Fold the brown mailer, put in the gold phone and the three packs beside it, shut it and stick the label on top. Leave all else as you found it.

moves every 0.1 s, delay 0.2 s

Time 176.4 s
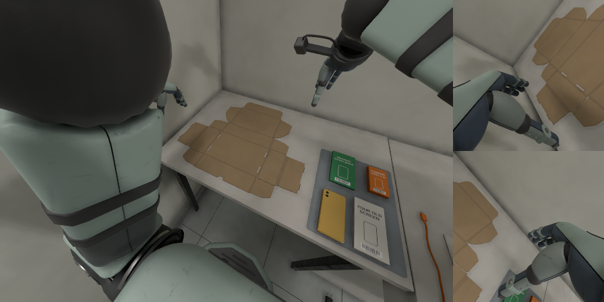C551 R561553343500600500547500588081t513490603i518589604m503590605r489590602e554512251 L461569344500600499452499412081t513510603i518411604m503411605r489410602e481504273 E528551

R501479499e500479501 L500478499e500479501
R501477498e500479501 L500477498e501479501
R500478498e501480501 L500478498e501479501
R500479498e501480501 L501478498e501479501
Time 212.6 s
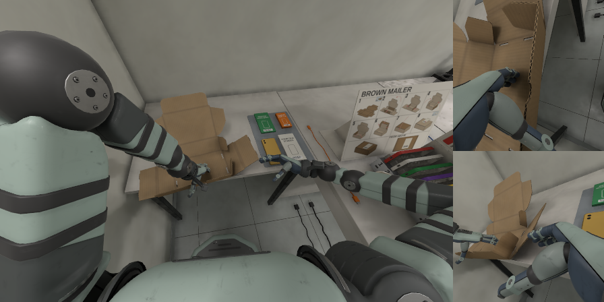C554 R540624319409523466468511594081t513490603i518587605m504590605r489591602e623569264 L474640311487595471463468413081t513532589i518389590m503390591r490389588e458520285 E495554

R507499485500504500500 L504507489495504502500 B508495521
R506499485500503500500 L504507489495504502500t499499500 B507495519
R505499488500503500500e501516471 L502507489495504502500 B506495517
R504500490 L501507490495503502500m500512507 B505496514
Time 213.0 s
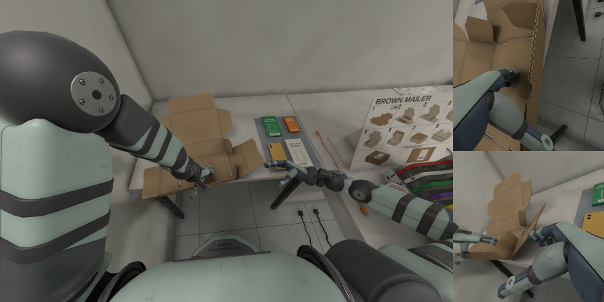C554 R543624314407523472474511596081t513490603i518587605m504590605r489591602e625577249 L477640309485595471458468415081t513532589i518389590m504390591r490389588e460519284 E495554

R503500493499501499500 L499506491495502502500 B504498510
L497507492m500512507
R499499498 L496507493
Lm499512507
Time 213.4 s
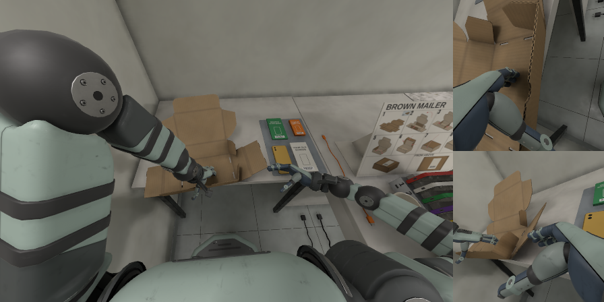C554 R545624310406523474476511597081t513490603i518587605m504590605r489591602e625581240 L478640308485595472455468417081t513531588i518389590m504389591r490389588e460519283 E495554

Lt499499501
hold
hold
R493503516500499500500t500505501i500498500m500498499r500497500 L497500501500503500500
R489508532500498499500i500497500m500495499r500494500 L495501501500507500500e488502505
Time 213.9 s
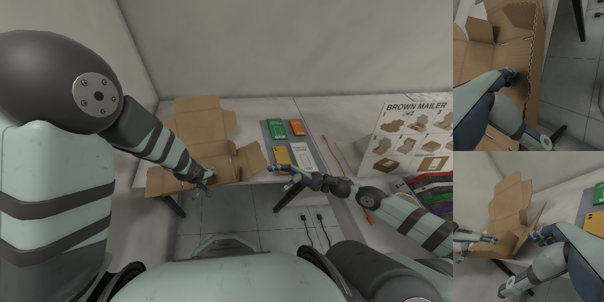C554 R545624310406523474476511596081t513490603i518587605m504590605r489591602e626582240 L479640308485595472455468417081t512531589i518389590m504389591r490389588e461519284 E495554

R487510541500498498500i500498500m500495500e486462582 L494502503499508501500m500506503e484503507
R485510541499498498500t500505501m500499500e478480570 L493502501498508502500t500500501m500496498e486503506
R484510540499498499500t499500500m500498500 L493503500499509502500m500493497
R485509541500498499500t500499500i500504498m500499500 L493503500499509501500t499500500m500491496
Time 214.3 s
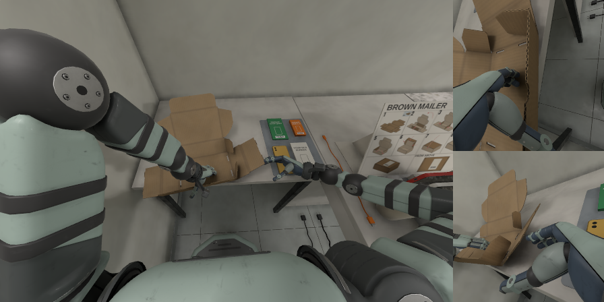C554 R541628323407524471474512596076t513495604i518581607m504585605r489585602e624570263 L478639309483595475447470421081t513531589i518389590m503400596r490389588e457519284 E495554

R484510541500498499500 L493503501499508501500m500490496
R484510541500498499500 L494503502499508501500m500491496
R483509540500498499500 Lm501492497
R482507540500498499500 Lm501493497
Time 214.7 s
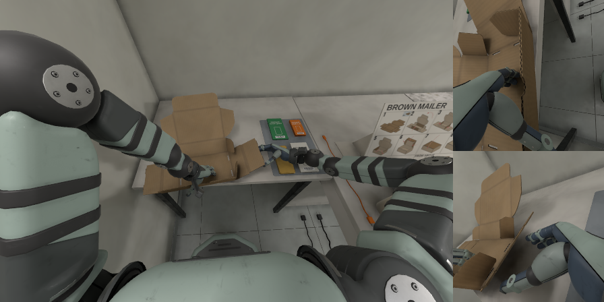C554 R535632341409525467470513594075t513494604i517581607m504584605r489585602e613571285 L476640310479595477439469427081t513531589i518389590m503393592r490389588e453520286 E495554

R477503538
R472499534500499500500 Lm501496498
R464496523497495499500 L498501499499501500500t498501499
R459495511492490497500 Lm500499500
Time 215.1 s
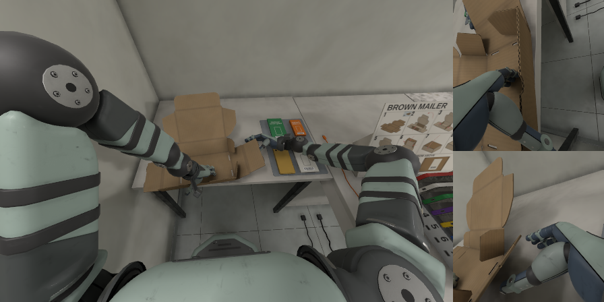C554 R527635357410526465467514593076t513494604i517581607m504584605r489585602e600577297 L475640310478595478437469429081t513531589i518389590m503387589r490389588e452520286 E495554

R465495501488487493500
R474494496485485491500 L499501498m500502502
R484495494483485488500t500501500
R488496493483486487500 Lt499500500m500503502
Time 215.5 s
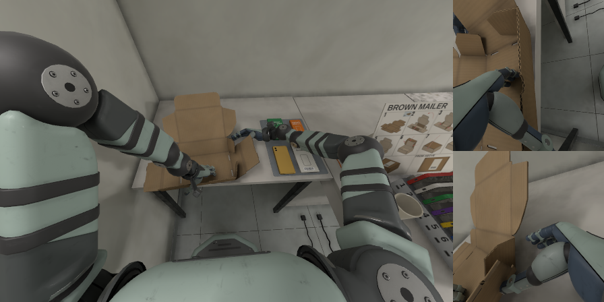C554 R512633361419525448454528584076t512494604i517581607m504584605r489585602e587579306 L475640310478595477436468430081t512532589i518389590m504385588r490389588e452520286 E495554

R491496492483487486500 Lm500504503
R492496492484487487500 Lm500505503
R495496494490491492500t502500500i501506498 Lm500505503
Rt502499500 Lm500506503
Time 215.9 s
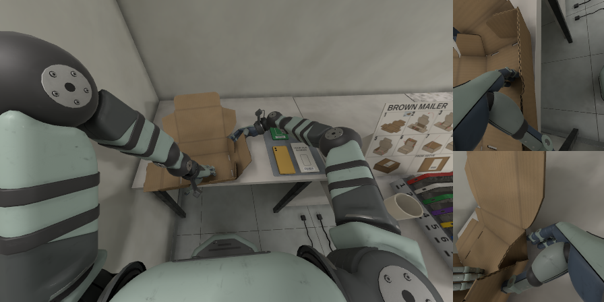C554 R508631357436522426447557563075t511495604i517582606m504584605r489585602e575576311 L475640310478595478436469430081t512532589i518389590m503386589r490389588e452520286 E495554

R499499498i501506497
Rt502499500i500505497 Lt499499499m500506503
Ri500502498 L498502498499500501500
Rt502499500i500500499 L497505495497500503500
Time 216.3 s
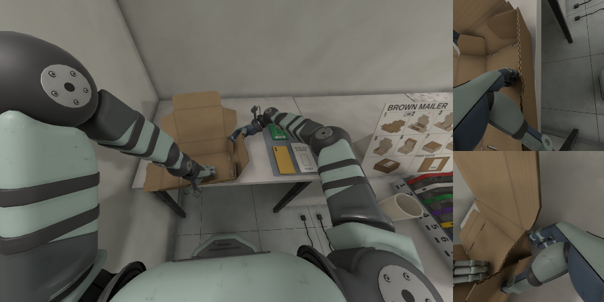C554 R508631356441521422446563557077t512495604i518584606m504584605r489585602e569577312 L475640310478595478436469430081t512532589i518389590m503388590r490389588e452520286 E495554

L496508493494500504500t500499500
Ri500503498 L496508493t501500500m500505504
R499499498501501501500t502500500i500504498 Lt502500500m501506506
R500497494504504506500i500504497 L495508496496503503500t502500500i500501500
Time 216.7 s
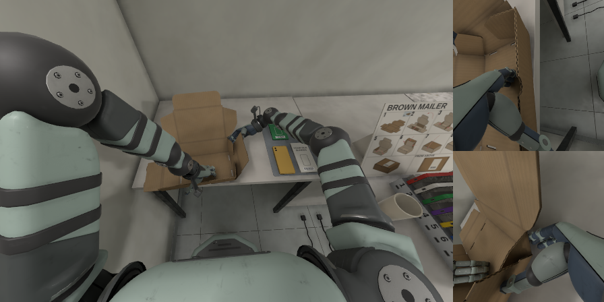C554 R508631357441521422446562557077t512494604i518583606m504584605r489585602e569577313 L475640310477594476437467430081t511531588i518389589m502387587r490389588e453520286 E495554

R500495489508508512500i500504497 L493508497496507504500t502500500m502507507
R500493485510510515500i501499498 L492508498495508504500t500500501m502508508
R500492484508510514500i501497499 L492508498495508503500
R498492486503511508500i501496501 L491509499495508503500m503508508
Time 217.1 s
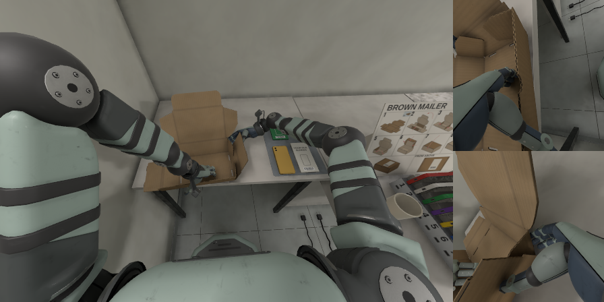C554 R508630354433519428445551566079t513494604i517587603m503585605r489585602e576575311 L474640310475594478433467434081t515532588i518390589m502388588r490389588e452520286 E495554

R496494489497512502500i500497501m501497501 L490509499495509504500t497499500
R494495493492514497500 L490509498495509504500t496499500m504508507
R492495497490514494500t500500501i500499501m501495501 L491510498495508504500
R494496498493509495500m500495501r500499501 L492510497495505504500t496499501m504508507
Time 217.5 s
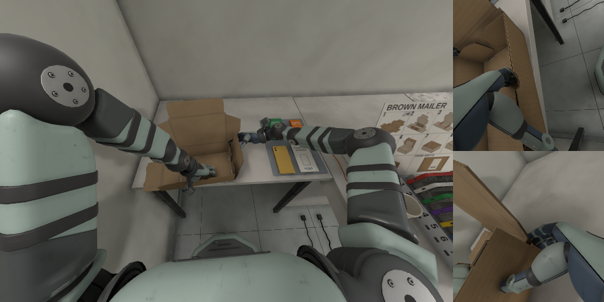C554 R507627350420514441452545576078t513495604i518584604m503587605r489585602e587571307 L473640312473594481426467442081t515532589i518390589m502388590r490389588e450521287 E495554

Ri500501501
Rm500495501r501497501
R497500499m500494500r501496501
R497500499499501500500 L494510494495501504500t499500500
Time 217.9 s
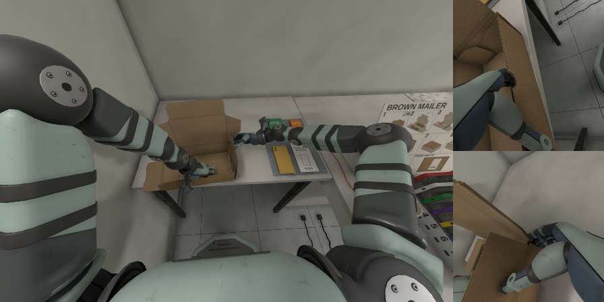C554 R505626350415514450464553577078t512494605i518584605m503586605r489587602e590566305 L472640313472595483423468445081t512531589i518390589m503389591r490389588e449521287 E495554

R493499498498508500500t500503501i500497501m500498500r500498500
R489499496498514499500t500508502i499494501
R487499495500517499500
R485501494503517498500r501497501e506499496 Lt500500499
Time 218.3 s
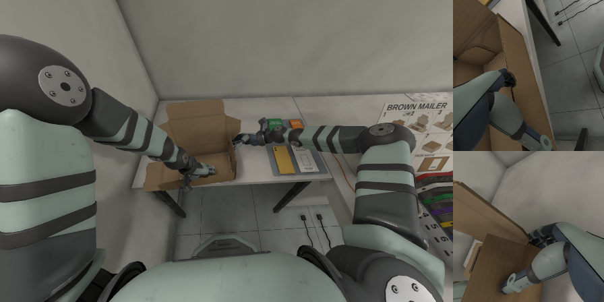C554 R504626350411514457470554579077t512494605i518583606m503584605r489586602e591566304 L472640313473595483423468446081t512531589i518390589m503389591r490389588e448521287 E495554

R486504493508514496500i500499500e503500498
R487506492513511494500e500501500
R489508491515507493500 Lt499500500
R490510491516503492500 Lt500500501m505505505
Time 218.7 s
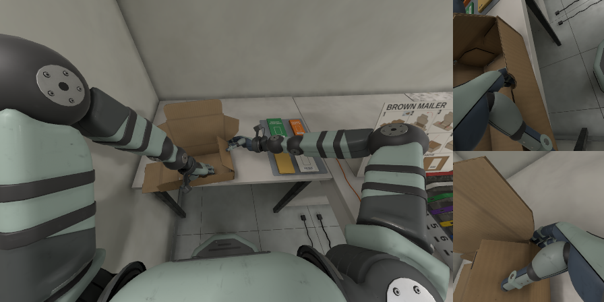C554 R500626349404521479492548588071t513498606i517579606m504584605r489586601e594564302 L472639313473595483423468445081t513531588i518390589m502391592r490389588e448521288 E495554

R492512491517499492500r500497501
R495512492516497493500t498501500 Lt499500501m505504504
R497510494510498495500i500499500
Rt494499499r500499500 Lt498500500
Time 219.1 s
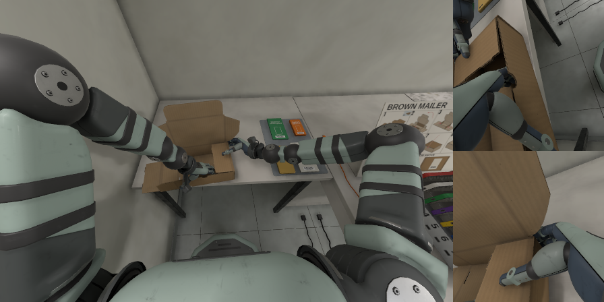C554 R499629347406534490499525597068t518501606i517580606m504584605r490586602e593565303 L472639313473595483423468445081t513531589i518390589m504391592r490389588e448521287 E495554

Rt493498499i500499500 Lm504503504
Rt493497499 Lt499499500
Rt493496499i500499500 L496508494
R499506498t493494499i500502500m500502500r500500501 L494498494m503502504
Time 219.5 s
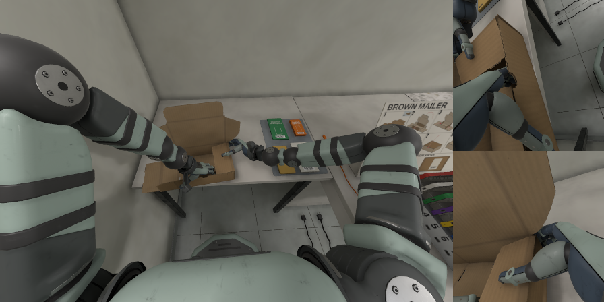C554 R498630346407537492499519598068t520502606i518580605m504584605r490585602e593566303 L472639313473595483423468445081t512532589i518390589m504391591r490389588e448521287 E495554

R499506499t493491498i500506500m500504500r500502500 L492486496t499500500i500502502m502503504r500502502
R499505500t493490498i500508499m500506500r500505500 L495475501498500500500t500500499i500505505m499507504r500506505
Rt492492498 L501469506503498496500t501500500i500508507m498507504r500509507
R500504499t490493498i500503499 L506470508506496493500t501500500i500510508m498509506r500511508
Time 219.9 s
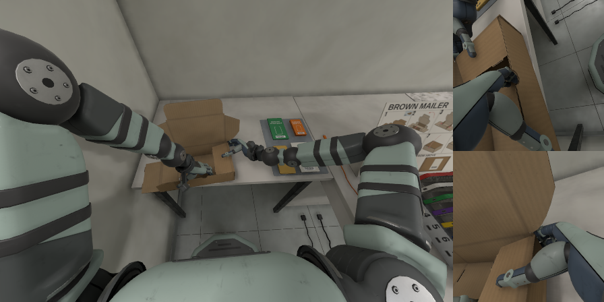C554 R498630346407537492499520598078t520496605i518586605m504586605r490586602e593566302 L470635312471593480423464447081t511531589i518391590m506392595r490390589e448518284 E495554

R500505501t489495498i500501500 L511473510507496491500i500511507m499510506r500511507
Rt488497498 L517480510507501489500i500512507m499511506r500511507
Rt488498498 L522486509507506488500i500511506m500511505r500511505
Rt488500499 L526492507506510489500i500511505m500511503r500511503
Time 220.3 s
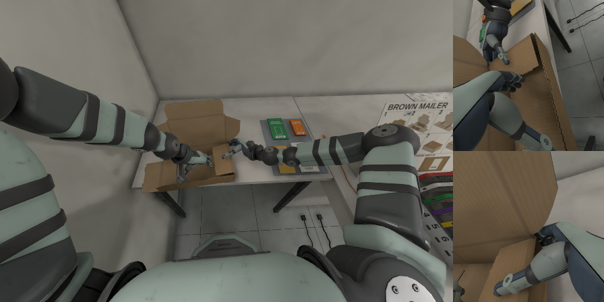C554 R498630347407537491499520598081t518488603i518590604m503590605r490590602e593566303 L474623317482598487422478441081t512531589i518403600m503403601r490403598e443512277 E495554

Rt489501499 L528496505506512490500i500511503m500511502r500511501
Rt489502499 L527498504506512491500i500511501m500511500r500511500
Rt489502499 L522499503504510493500i500509500m500505500r500505500
L513500502502506496500i500503500m500504500r500505500
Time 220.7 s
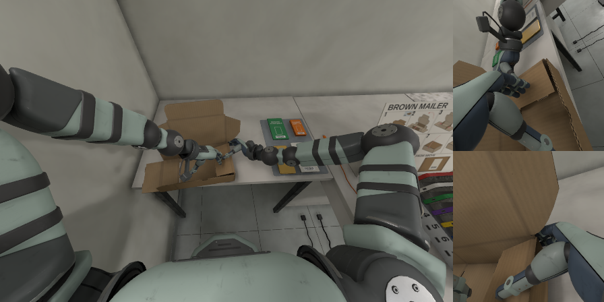C554 R498630347407537491499520598081t514487602i518589604m503590605r490590602e593566303 L486620320497600498412496452081t513531589i518417606m503417606r490417602e439514279 E495554

Rt489503500 L504500500501502498500m500501500r500504500
Lt500492506i500506500m500504500
Rt491504500 Lt500499501i500500499m500501500r500501500
Lt500497503i500501499m500502500r500501500
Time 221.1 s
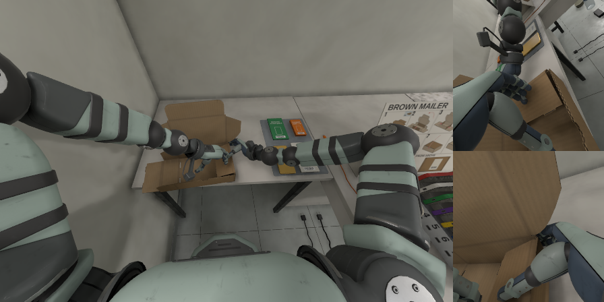C554 R498630346407537491499520598081t512487602i518589604m503590605r490590602e593566303 L491620321502600501409503459081t513531589i518422606m503422605r490424602e439516281 E495554

Rt492504500 Lt500496504i500499500
Rt492504500 L501501500t500492507
Rt493504500 Lt500492505
Rt493505500 Lt500491505
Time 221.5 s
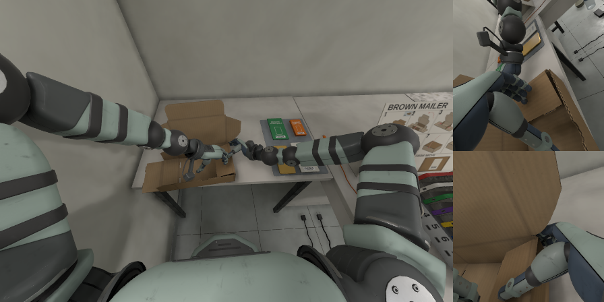C554 R498630346407537491499520598081t512488602i518589604m503590605r490590602e593566303 L491620321502600501409503459081t513525595i518425605m503424605r490425602e438516282 E495554

Lt500491505
Rt492505500 Lt500492504
Rt492505501 Lt500493503
Rt492505500 Lt500492502
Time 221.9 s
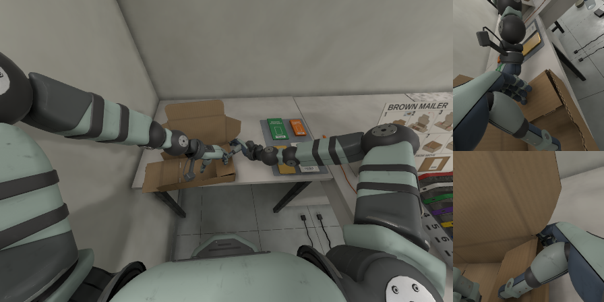C554 R498630346407537491499520598081t512489603i518589604m503590605r490590602e593566303 L491621321502600501409503459077t513514602i518425605m503425605r490425602e439516282 E495554

Rt493506500 Lt500490502
Lt500490501
Rt492506500 L500500500t500495500
Rt493506500 Lt500496500
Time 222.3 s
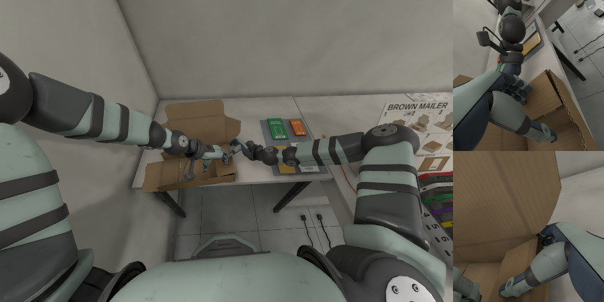C554 R498630346407537491499520598081t512490603i518589604m503590605r490590602e593566303 L491621321502600501409503459066t513504605i518425605m503425605r490425602e439516282 E495554

Rt495505500 Lt500496500
Rt496504500 Lt500488501i500507500m500504500
Rt497501499 Lt501476498i500514499m500508499
Rt499501499 Lt500501500i500499500m500499500
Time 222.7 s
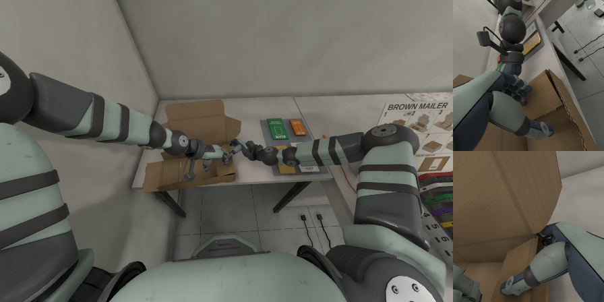C554 R498630346407537491499520598081t512493603i518589604m503590605r490590602e592566303 L491621321502600501409503459060t513498605i518425605m503425605r490425602e439516282 E495554

Rt500500499 Lt500508499m500497500
Rt497501500 L506500499501503499500
Rt495501500 L516501500501509496500
L522502501501512494500
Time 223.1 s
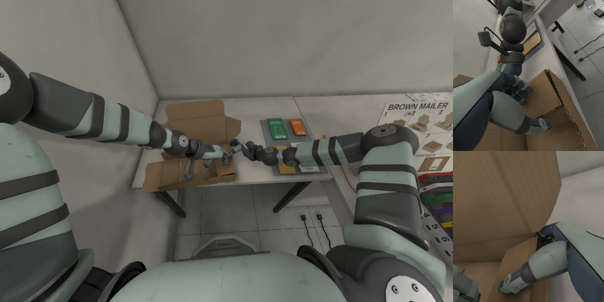C554 R498631346408537491499520598081t516492602i518589604m503590605r490590602e593566303 L491621321503600501409503459054t513493605i518427606m503426605r490425602e439516282 E495554

L524503502502513494500
L523505501502512496500
L521508500502511498500
L516514500501508501500
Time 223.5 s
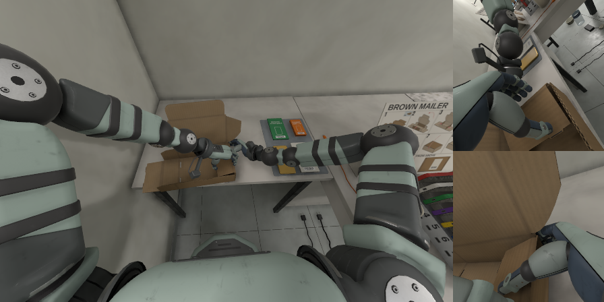C554 R498631346408537491499520598081t515492603i518589604m503590605r490590602e593566303 L501622322510599502404510475058t513496604i518426606m503425605r490425602e440521286 E495554

Rt495502500 L509520500501504506500t500498500
L505524500502500508500t500495500i500503500m500504500r500504500
L504524499502499507500t500494500i500504500m500505500r500505500
L503525499502500505500t500498500i500504500m500505500r500505500
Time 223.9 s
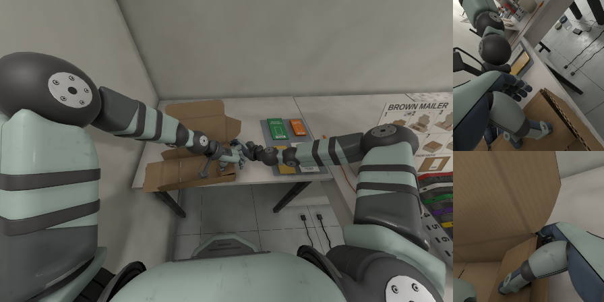C554 R498631346408537491499520598081t514492603i518589604m503590605r490590602e593566303 L506629322506600503401506485057t513496604i518426606m503426605r490425602e446526291 E495554

Rt499501500 L502525499502500504500i500504500m500505500r499505500
Rt500497501 L501518499502500502500i500504500m500505500r499505500
Rt502496501 L501508499i500505500m500505500r500505500
Rt501496500 L501501499501500500500i500505500m500505500r500505500
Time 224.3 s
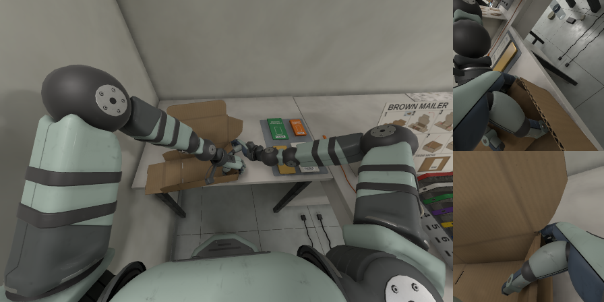C554 R498631346408538491499520598081t511494603i518590604m503590605r490590602e592566303 L507639322498600505401499484050t512494604i517431606m503432605r489432602e454531294 E495554

Rt499498499 Li500505500m500505500r500505500
Rt499498499 Li500506500m500505500r500505500
L501500500i500506500m500505500r500505500
Li500506500m500505500r500505500
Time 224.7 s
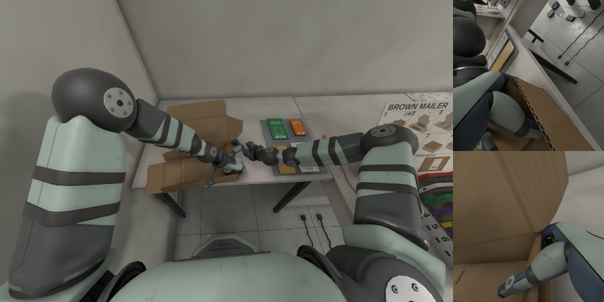C554 R498631346408538491499520598081t513490603i518590604m503590605r490590602e592566303 L508640322498600506401499484044t512494604i517437606m503438605r489438602e455532295 E495554

Li500506500m500505500r500505500
Rt499500500 L500499499t500497501i500501500m500501500r500505500
L500500499t501484499i500507498m500503499
Lt502471496i500513496m500505498
